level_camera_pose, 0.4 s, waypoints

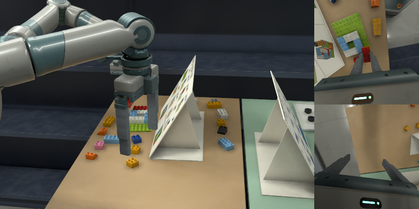R -53 472 881, 0 100 0, 44 0 90, 128. L -144 705 1664, 0 100 1, -98 0 21, 25. Base. Camera 1604, -1 40 91, 100 2 0
R487618470500600500544500590128 L464676666500600501402500521025 B500500500

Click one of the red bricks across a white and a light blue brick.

R487618471 L470679649501600500400501502000 B500499500
